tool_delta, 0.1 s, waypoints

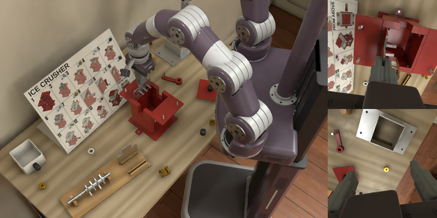R 91 1092 1258, 0 100 0, 18 0 98, 94. L -84 1135 905, 1 100 0, 76 -1 -65, 3. Base. Camera 1364, 0 83 56, 100 0 0

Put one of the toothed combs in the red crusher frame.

R500500500500500500500 L500500499500501500497 B501500500
